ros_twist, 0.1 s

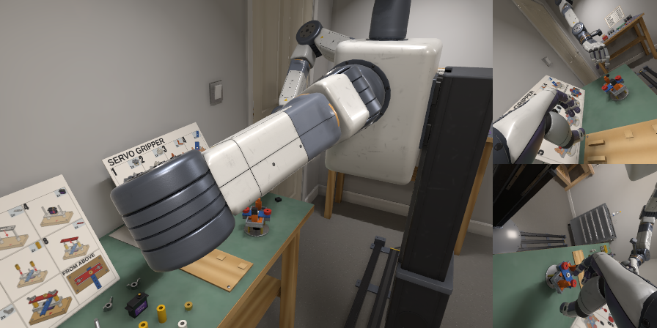R 351 -56 131, 32 24 -91, -58 81 1, 40, tips 15 5 125, 15 77 126, 6 44 74, -10 41 66, -22 39 59. L 421 225 162, 13 -38 -91, -27 87 -40, 30, tips 15 -24 125, 23 -69 126, 7 -69 125, -10 -41 66, -21 -39 60. Base. Camera -71 757 596, 48 -78 -39, -86 -52 -1

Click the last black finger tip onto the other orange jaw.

right_twist: {linear: {x: 0.026, y: -0.169, z: -0.026}, angular: {x: 0.22, y: -0.28, z: 0.42}}
right_gripper: {position: 0.029}
right_thumb: {thumb_x: 0.000, thumb_y: 0.017, thumb_z: 0.000}
right_index: {index_x: 0.000, index_y: -0.014, index_z: 0.001}
right_middle: {middle_x: 0.000, middle_y: 0.000, middle_z: 0.000}
right_ring: {ring_x: 0.000, ring_y: 0.000, ring_z: 0.000}
right_little: {little_x: 0.000, little_y: 0.000, little_z: 0.000}
left_twist: {linear: {x: 0.000, y: 0.000, z: 0.000}, angular: {x: 0.00, y: 0.00, z: 0.00}}
left_gripper: {position: 0.030}
left_thumb: {thumb_x: 0.000, thumb_y: 0.000, thumb_z: 0.000}
left_index: {index_x: 0.000, index_y: 0.000, index_z: 0.000}
left_middle: {middle_x: 0.000, middle_y: 0.000, middle_z: 0.000}
left_ring: {ring_x: 0.000, ring_y: 0.000, ring_z: 0.000}
left_little: {little_x: 0.000, little_y: 0.000, little_z: 0.000}
cmd_vel: {linear: {x: 0.000, y: 0.000}, angular: {z: 0.00}}
